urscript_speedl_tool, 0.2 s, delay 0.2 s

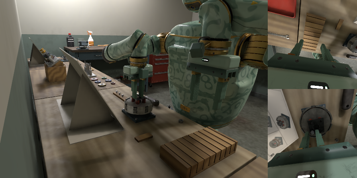R 22 240 661, 1 100 -1, 82 0 57, 22. L 190 164 420, -1 100 0, -52 0 86, 60. Base. Camera 342, 1 31 95, 100 -2 0

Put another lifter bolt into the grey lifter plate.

speedl(in_tool([0.014, -0.002, -0.039, 0.01, 0.03, -0.10]), a=5) # right
rq_move(204) # right
speedl(in_tool([0.000, 0.000, 0.000, 0.00, 0.00, 0.00]), a=5) # left
rq_move(116) # left
set_base([0.000, 0.000, 0.00])
